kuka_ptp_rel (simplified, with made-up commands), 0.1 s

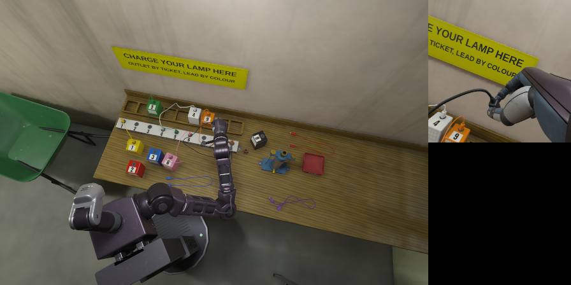R joints -37 38 72 126 57 -55 29, 314 -520 345, 63 -1 -78, 61 -62 50, 4, tips 14 27 104, 13 49 105, 6 38 53, -9 36 47, -18 35 43. Torso joints 813. Base. Camera -154 -293 1387, 34 -16 -93, -46 -89 -1

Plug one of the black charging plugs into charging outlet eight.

PTP_REL {A1 2.50, A2 -1.12, A3 -2.03, A4 0.39, A5 -5.36, A6 -0.76, A7 3.88}
GRIP(0.0)
